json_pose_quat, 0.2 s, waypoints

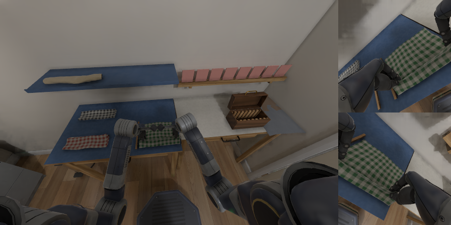R 440 -80 853, -18 1 -98, 98 4 -18, 0, tips 16 41 125, 25 50 126, 8 50 127, -10 43 56, -22 42 51. L 440 110 852, -18 -2 -98, -98 3 18, 0, tips 14 -43 125, 25 -49 125, 2 -48 126, -10 -42 56, -22 -42 51. Base. Head -6 49. Camera 111 -8 1443, 66 -7 -75, -10 -100 0
{"right": {"position": [0.440, -0.080, 0.853], "rotation": [0.068, -0.691, -0.717, 0.062], "gripper": 0.000, "thumb": [0.016, 0.041, 0.125], "index": [0.025, 0.050, 0.126], "middle": [0.008, 0.050, 0.127], "ring": [-0.010, 0.043, 0.056], "little": [-0.022, 0.042, 0.051]}, "left": {"position": [0.440, 0.110, 0.852], "rotation": [0.072, 0.692, -0.715, -0.058], "gripper": 0.000, "thumb": [0.014, -0.043, 0.125], "index": [0.025, -0.049, 0.125], "middle": [0.002, -0.048, 0.126], "ring": [-0.010, -0.042, 0.056], "little": [-0.022, -0.042, 0.051]}, "base": [0.000, 0.000, 0.000], "head": [-0.099, 0.850]}

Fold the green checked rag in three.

{"right": {"position": [0.450, -0.080, 0.845], "rotation": [0.103, -0.687, -0.713, 0.095], "thumb": [0.016, 0.059, 0.118], "index": [0.021, 0.041, 0.122], "middle": [0.005, 0.040, 0.121], "ring": [-0.010, 0.044, 0.056], "little": [-0.021, 0.042, 0.051]}, "left": {"position": [0.450, 0.111, 0.844], "rotation": [0.107, 0.689, -0.711, -0.092], "thumb": [0.017, -0.061, 0.118], "index": [0.022, -0.040, 0.121], "middle": [0.005, -0.038, 0.120], "ring": [-0.010, -0.043, 0.056]}, "head": [-0.101, 0.850]}
